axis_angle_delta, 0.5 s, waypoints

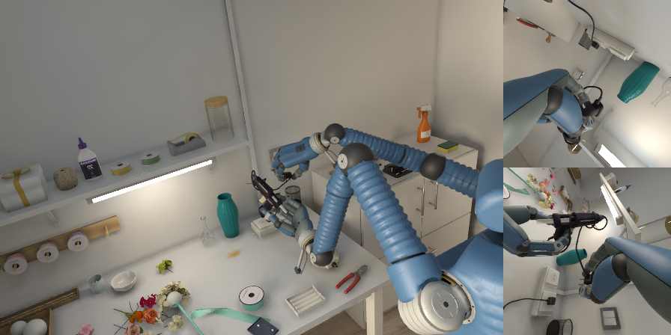R 869 199 315, 57 -4 -82, 33 93 18, 28, tips 27 47 198, 37 100 199, 7 103 199, -22 97 194. L 779 361 252, 73 54 42, -64 76 12, 25, tips 27 -50 197, 37 -103 200, 7 -97 200, -22 -90 192. Camera -441 898 1082, 84 -34 -43, -44 -89 -15

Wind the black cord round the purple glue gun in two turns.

right position: 0.4 -7.1 4.9; rotation: 0.38 0.43 -0.82 8.5; gripper: 1.3; thumb: 0.2 3.7 -1.2; index: -0.1 -2.1 -0.7; middle: 0.0 -1.2 -0.4
left position: 4.5 -5.4 6.6; rotation: 0.39 -0.79 -0.47 15.0; gripper: 1.0; thumb: 0.3 -3.4 -1.2; index: 0.0 2.2 -0.8; middle: 0.1 1.3 -0.6; ring: 0.0 0.2 -0.1
